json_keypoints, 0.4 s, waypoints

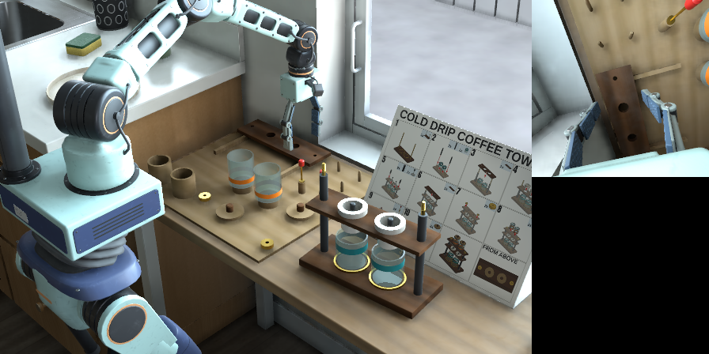R 671 75 810, -1 0 -100, -100 0 1, 91. Base. Camera -690 -1292 1881, 57 63 -53, 73 -69 -4
{"arm": {"points": [671.7, 75.1, 930.2, 726.4, 75.3, 809.9, 615.7, 75.2, 810.5]}, "base": [0.0, 0.0, 0.000]}

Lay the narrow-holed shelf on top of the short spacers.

{"arm": {"points": [671.1, 74.6, 924.3, 726.6, 74.9, 804.0, 614.6, 74.6, 804.5]}, "base": [0.1, 0.0, 0.000]}
